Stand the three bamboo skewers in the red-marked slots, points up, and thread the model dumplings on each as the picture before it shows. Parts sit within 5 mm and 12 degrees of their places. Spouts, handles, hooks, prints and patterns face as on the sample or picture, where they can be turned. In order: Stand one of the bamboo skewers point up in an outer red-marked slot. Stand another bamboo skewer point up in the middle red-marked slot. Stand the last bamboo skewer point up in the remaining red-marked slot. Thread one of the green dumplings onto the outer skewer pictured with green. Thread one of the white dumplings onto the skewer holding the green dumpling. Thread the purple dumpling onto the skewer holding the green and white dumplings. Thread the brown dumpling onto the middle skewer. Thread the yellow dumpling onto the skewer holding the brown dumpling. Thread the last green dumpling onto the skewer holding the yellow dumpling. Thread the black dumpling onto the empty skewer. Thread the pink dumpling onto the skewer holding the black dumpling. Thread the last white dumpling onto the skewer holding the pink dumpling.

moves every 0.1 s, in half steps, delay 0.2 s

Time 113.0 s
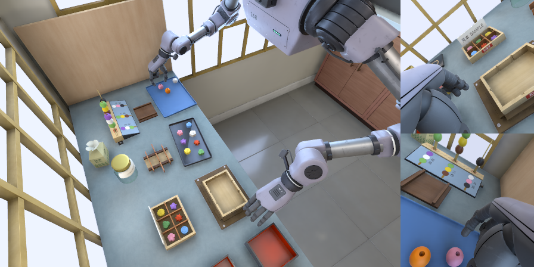C553 R439700486505599488408500460029t515516624i523577626m505543574r489540566l473538559e529638540 L547685316500600500588500547096t515512623i526395624m505394625r484394622l460398603e645611339

R498532498
R500526498t500504500i499494500
R500514500t500503500i499494500
Rt500503500i499494500
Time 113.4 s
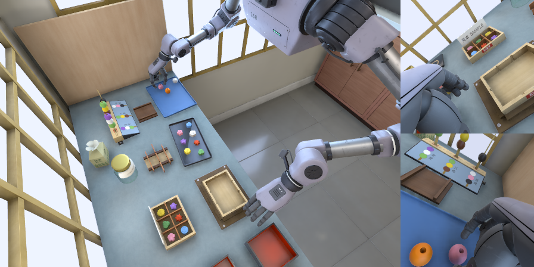C553 R439705485505599488408500460022t515520624i523572626m505543574r489540566l473538559e530642536 L547685316500600500588500547096t515512623i526395624m505394625r484394622l460398603e645611339

Rt500504500i499494499
Rt500504500i499494499
Rt500504500i499494500
Rt501502499i500497499
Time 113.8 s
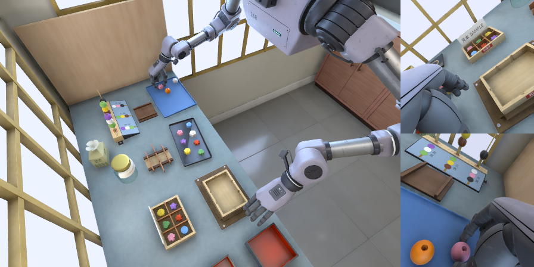C553 R439706485505599488408500460015t515524624i522564626m505543574r489540566l473538559e530642535 L547685316500600500588500547096t515512623i526395624m505394625r484394622l460398603e645611339

Rt501506499i500494498m500500498r500500498l500500499
R500498500t501511497i499490496m500500497r500500497l500500497
R500484500m500500497
R498466500t501512498i499489497m500500497r500500497
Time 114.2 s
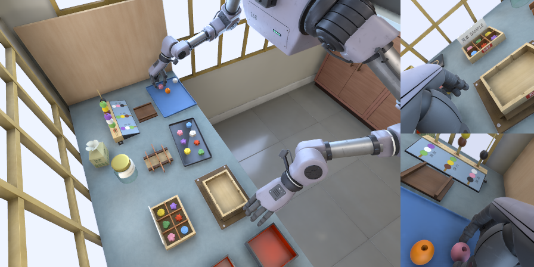C553 R439706485505599488408500460014t515524624i522563625m505543573r489540565l473538559e530642535 L547685316500600500588500547096t515512623i526395624m505394625r484394622l460398603e645611339

R486440493t502511498m500500497r500500497l500500498
R471424485500498500500m500500497l500500498
R447420470500494500500m500500497r500500497l500500498
R427428459500492500500i499489496m500500497l500501498
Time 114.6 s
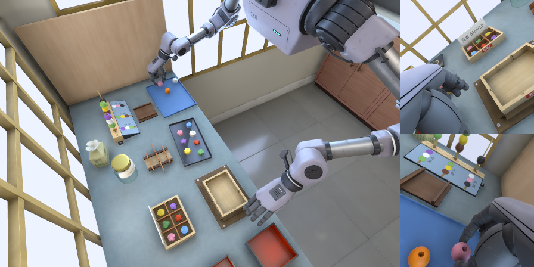C553 R437697484505599488408500460013t514525624i522562626m505543569r489540561l473538556e526637541 L547685316500600500588500547096t515512623i526395624m505394625r484394622l460398603e645611339

R412434451500492500500
R406444449500492500500m500500497r500501498l500501498
R408450447500492500500
R406450447500492500500
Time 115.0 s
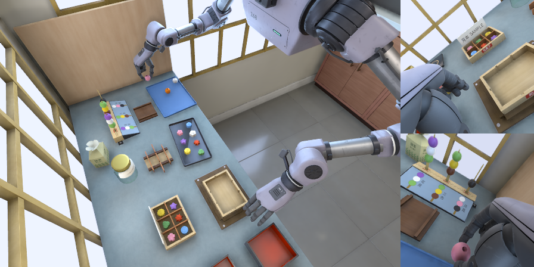C553 R421682475506599489410500455013t514525624i522562625m505543566r489540559l473539553e509642529 L547685316500600500588500547096t515512623i526395624m505394625r484394622l460398603e645612339

R404450444500492500500t503511498m500501498r500501499l500501499
R404452444500492502500
R404458442500492502500
R406468443500494502500m500501500r500501499l500501499
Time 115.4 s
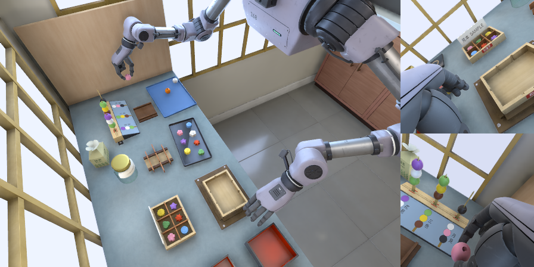C553 R400671464507599489413500450013t514525624i522562625m505544563r488542557l472540552e489643506 L547685316500600500588500547096t515512623i526395624m505394625r484394622l460398603e646612339

R414480445500496502500
R426490449502496502500
R445498462
R465502475
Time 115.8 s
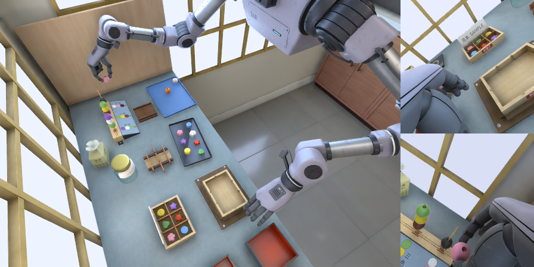C553 R381665451507599489416500446014t515525624i522562625m505545563r488543556l472541551e473634486 L546685316500600500588500547096t515512623i526395624m505394625r484394622l460398603e645612339

R482504489
hold
hold
hold
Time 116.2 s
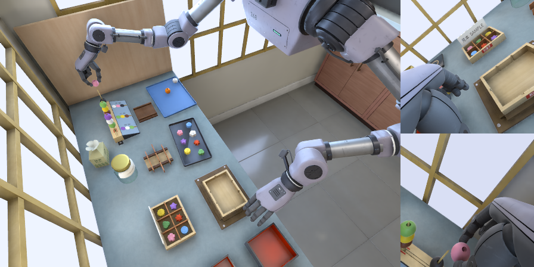C553 R375665446507599489416500445014t515525624i522562625m505545563r488543556l472541551e469630480 L547685316500600500588500547096t515512623i526395624m505394625r484394622l460398603e645611339

hold
R502500494
R505502486
R507504484
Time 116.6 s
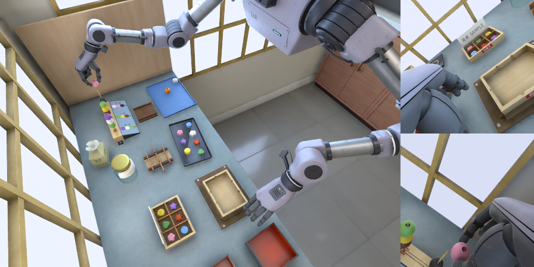C553 R375665446507599489416500445014t515525624i522562625m505545563r488543556l472541551e469630480 L547685316500600500588500547096t515512623i526395624m505394625r484394622l460398603e645611339

R505504486
R502506490
R500508494
R500514498
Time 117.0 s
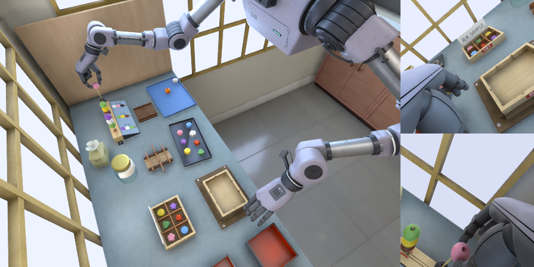C553 R376666443507599489416500445014t515525624i522562625m505545563r488543556l472541551e470631478 L547685316500600500588500547096t515512623i526395624m505394625r484394622l460398603e645611339

R502520500
R502530500
R500540500
R498550500
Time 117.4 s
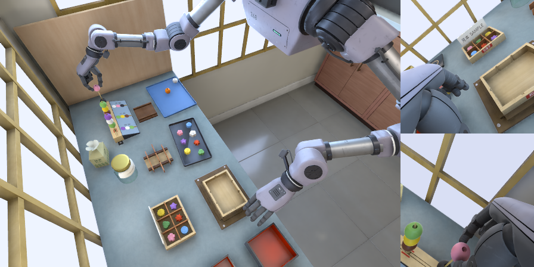C553 R376671443507599489416500445014t515525624i522562625m505545563r488543556l472541551e471632478 L547685316500600500588500547096t515512623i526395624m505394625r484394622l460398603e645611339

R498556500
R500544500
R500528500
R500514500
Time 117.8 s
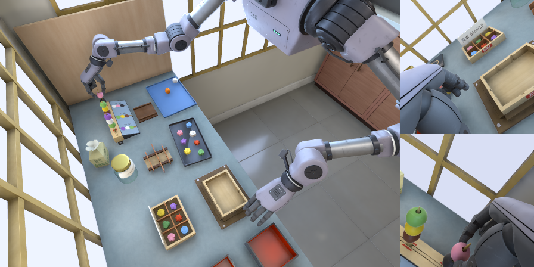C553 R376681443507599489416500445014t515525624i522562625m505545563r488543556l472541551e471632477 L547685316500600500588500547096t515512623i526395624m505394625r484394622l460398603e645611339

hold
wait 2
R500502500t501506499i500495499
R500502500500498498500t500499500i500499500
Ri500501500
